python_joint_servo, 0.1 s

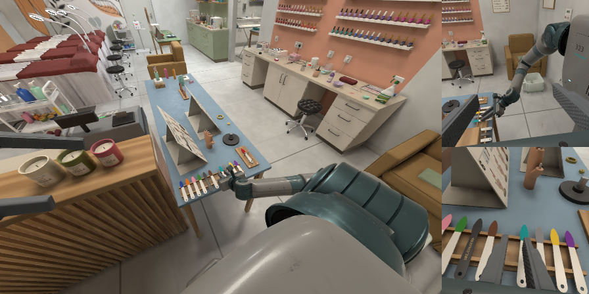R joints -1 52 -45 127 -18 -70 -100, 492 -342 70, 77 -17 -62, -21 -98 0, 25. L joints 55 35 -18 125 -55 82 -15, 399 76 576, -31 -88 -35, -95 29 10, 128. Torso joints 855. Base. Camera 118 -49 781, 55 -42 -72, -60 -80 0
right.servo_j([-0.021, 0.905, -0.780, 2.215, -0.314, -1.214, -1.753])
right.gripper.move(0.025)
left.servo_j([0.963, 0.608, -0.321, 2.176, -0.952, 1.440, -0.259])
left.gripper.move(0.128)
torso.move(0.855)
base.move(0.000, 0.000, 0.000)

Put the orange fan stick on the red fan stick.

right.servo_j([0.028, 0.721, -0.842, 2.223, -0.382, -1.353, -1.853])
